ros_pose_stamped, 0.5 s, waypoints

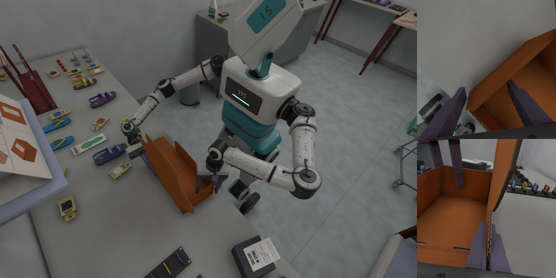R 577 -83 866, 5 95 -32, 100 -5 0, 3. L 456 140 871, 17 2 -99, 80 -59 12, 76. Base. Camera 777 431 1730, -47 -45 -76, -74 67 6
right_pose: {position: {x: 0.5766, y: -0.0830, z: 0.8663}, orientation: {x: -0.590, y: -0.560, z: -0.420, w: 0.402}}
right_gripper: {position: 0.0027}
left_pose: {position: {x: 0.4560, y: 0.1401, z: 0.8713}, orientation: {x: 0.887, y: 0.453, z: 0.080, w: 0.029}}
left_gripper: {position: 0.0759}
base: {forward: 0.0000, left: 0.0000, turn_left: 0.000}

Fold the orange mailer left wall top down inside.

right_pose: {position: {x: 0.5772, y: -0.0865, z: 0.8644}, orientation: {x: -0.589, y: -0.562, z: -0.420, w: 0.401}}
right_gripper: {position: 0.0005}
left_pose: {position: {x: 0.4933, y: 0.1467, z: 0.8703}, orientation: {x: 0.971, y: 0.154, z: 0.181, w: 0.022}}
left_gripper: {position: 0.0476}
base: {forward: 0.0000, left: -0.0001, turn_left: 0.000}
